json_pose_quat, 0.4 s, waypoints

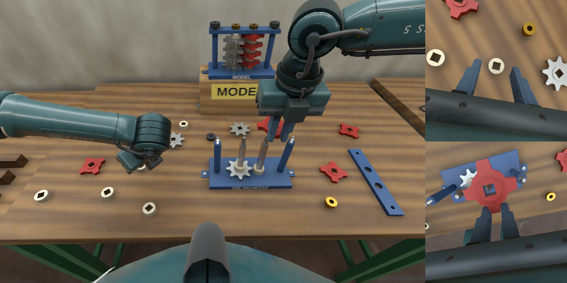R 415 -143 182, 5 0 -100, -2 -100 0, 17. L 458 188 55, 39 42 -82, 74 -67 0, 47. Base. Camera 110 -1 480, 70 -1 -72, -2 -100 0
{"right": {"position": [0.415, -0.143, 0.182], "rotation": [0.002, 1.000, -0.009, 0.024], "gripper": 0.017}, "left": {"position": [0.458, 0.188, 0.055], "rotation": [0.119, -0.873, -0.386, -0.275], "gripper": 0.047}, "base": [0.000, 0.000, 0.000]}

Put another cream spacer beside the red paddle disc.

{"right": {"position": [0.409, -0.134, 0.172], "rotation": [0.002, 1.000, -0.004, 0.023], "gripper": 0.000}, "left": {"position": [0.471, 0.197, 0.047], "rotation": [0.123, -0.870, -0.389, -0.276]}}
